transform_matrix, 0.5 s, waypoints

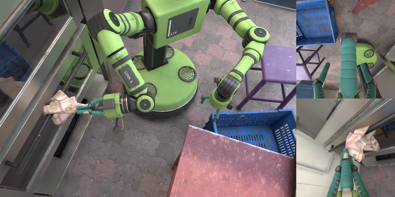R 375 -559 915, -36 -92 -14, -90 39 -22, 3. L 513 -28 668, 0 0 -100, 0 -100 0, 102. Camera 751 -488 1639, -39 20 -90, 44 90 1
right matrix: -0.252 -0.897 -0.363 0.375 -0.044 0.386 -0.922 -0.559 0.967 -0.217 -0.137 0.915; gripper: 0.003
left matrix: 1.000 0.001 0.000 0.513 0.001 -1.000 0.000 -0.028 0.000 0.000 -1.000 0.668; gripper: 0.102

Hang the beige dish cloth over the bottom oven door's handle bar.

right matrix: -0.321 -0.908 -0.268 0.365 -0.128 0.322 -0.938 -0.567 0.938 -0.267 -0.220 0.827; gripper: 0.000
left matrix: 1.000 0.001 0.000 0.513 0.001 -1.000 0.000 -0.028 0.000 0.000 -1.000 0.667
